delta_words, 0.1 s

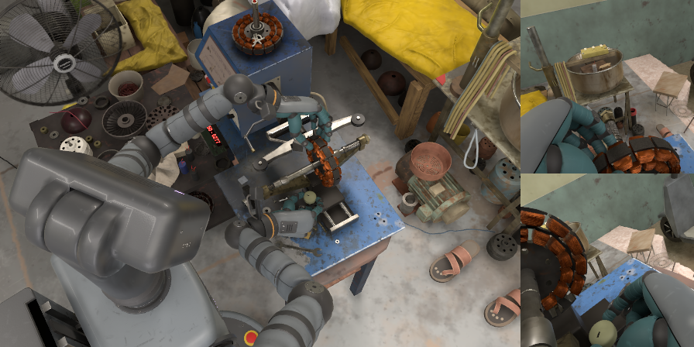R 50 1019 507, 31 51 80, 94 0 -35, 15, tips 15 28 124, 15 70 125, 6 46 62, -10 43 56, -22 42 51. L 69 874 579, 34 87 -37, -87 14 -47, 25, tips 16 -28 124, 21 -68 126, 5 -68 126, -12 -66 121, -27 -64 109. Camera 1747, -6 87 49, 100 7 0

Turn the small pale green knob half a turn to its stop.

R right 2 tipnear 1 ccw 10 open 5t499494500i500505500m500499502r500499501l500499501 L near 1 tipaway 0 close 15t501470488i499521493m500511496r501504499l500500500
